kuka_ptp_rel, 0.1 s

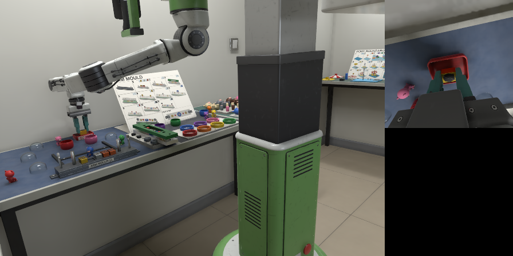R joints -78 73 88 68 -74 -85 4, 766 367 842, 0 0 -100, 10 -99 0, 29. Torso joints 407. Base. Camera -579 579 1171, 82 -50 -27, -54 -84 -7

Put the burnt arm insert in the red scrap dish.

PTP_REL {A1 0.16, A2 0.08, A3 1.11, A4 -0.60, A5 -0.58, A6 1.10, A7 0.11}
GRIP(44.7)
